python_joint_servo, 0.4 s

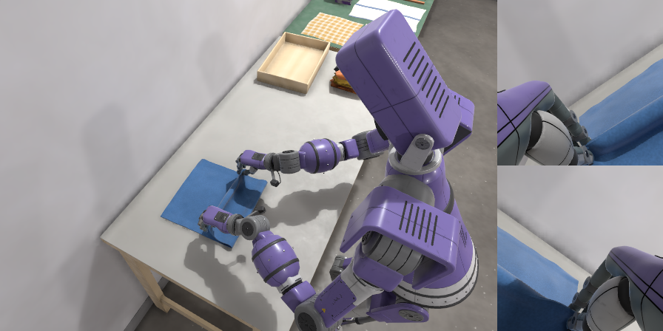R joints 36 28 -43 102 -18 -54 59, 544 -117 54, 42 0 -91, 91 0 42, 0, tips 15 36 125, 21 51 126, 3 51 126, -12 47 121. L joints 29 21 -31 102 -16 -49 45, 545 127 53, 42 0 -91, -91 1 -42, 0, tips 15 -36 125, 22 -52 126, 4 -51 127, -12 -47 122. Torso joints 483. Base. Camera 167 597 1091, 27 -56 -78, -90 -43 0
right.servo_j([0.628, 0.483, -0.750, 1.787, -0.309, -0.941, 1.028])
right.gripper.move(0.000)
right.move_thumb(0.015, 0.036, 0.125)
right.move_index(0.021, 0.051, 0.126)
right.move_middle(0.003, 0.051, 0.126)
right.move_ring(-0.012, 0.047, 0.121)
left.servo_j([0.511, 0.373, -0.540, 1.788, -0.276, -0.863, 0.789])
left.gripper.move(0.000)
left.move_thumb(0.015, -0.036, 0.125)
left.move_index(0.022, -0.052, 0.126)
left.move_middle(0.004, -0.051, 0.127)
left.move_ring(-0.012, -0.047, 0.122)
torso.move(0.483)
base.move(0.000, 0.000, 0.000)

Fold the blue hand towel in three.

right.servo_j([0.619, 0.474, -0.745, 1.768, -0.358, -0.909, 1.050])
right.move_thumb(0.022, 0.080, 0.098)
right.move_index(0.018, 0.022, 0.110)
right.move_middle(0.006, 0.036, 0.117)
right.move_ring(-0.012, 0.048, 0.121)
left.servo_j([0.500, 0.365, -0.530, 1.774, -0.312, -0.821, 0.808])
left.move_thumb(0.022, -0.082, 0.098)
left.move_index(0.018, -0.024, 0.111)
left.move_middle(0.005, -0.034, 0.117)
left.move_ring(-0.012, -0.048, 0.122)
